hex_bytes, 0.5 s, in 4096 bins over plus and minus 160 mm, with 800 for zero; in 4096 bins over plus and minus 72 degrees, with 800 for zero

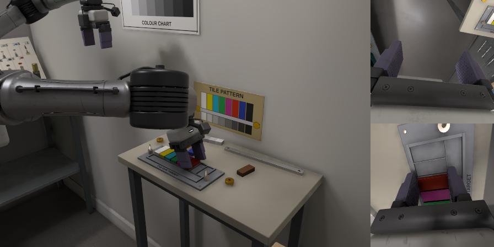R 11 432 745, 26 94 -24, -68 0 -73, 51. L -298 133 1017, 0 100 0, 73 0 -68, 94. Base. Camera 464, -1 39 92, 100 3 0

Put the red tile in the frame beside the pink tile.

7F87FC8147FD7FE7FE4D5800800800800800800000800800800
